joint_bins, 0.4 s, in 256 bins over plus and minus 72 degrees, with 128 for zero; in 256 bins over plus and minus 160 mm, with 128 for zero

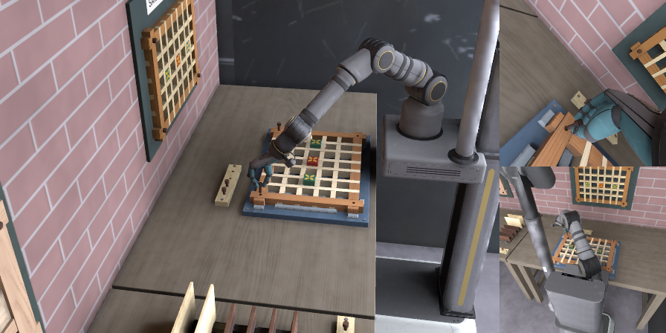R joints -40 49 1 79 -50 32 79, 537 324 66, 1 -1 -100, 100 0 1, 8, tips 12 29 104, 18 49 105, 3 50 105. Torso joints 587. Base. Camera 281 1778 1072, 16 -83 -54, -98 -18 -2

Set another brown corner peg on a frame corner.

128 130 128 127 128 128 127 0 128 128 128 128 128 128 128 128 128 128 128 128 128
